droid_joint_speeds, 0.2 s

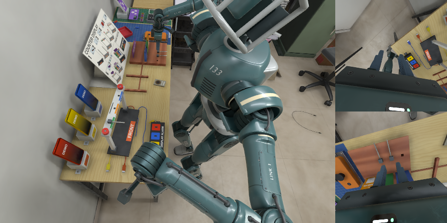R joints 97 123 -117 111 -101 71 6, 175 -563 84, 0 1 -100, 27 96 1, 28. L joints 100 70 -86 114 99 -102 -114, 392 325 294, -1 2 -100, 37 -93 -2, 42. Torso joints 467. Base. Camera 409 456 906, -18 -51 -84, -97 24 6

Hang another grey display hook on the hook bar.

[0.02, -0.11, -0.30, -0.13, -0.07, -0.28, 0.03, 0.75, 0.00, 0.00, 0.00, 0.00, 0.00, 0.00, 0.00, 0.62, 0.000, 0.000, 0.000, 0.00]
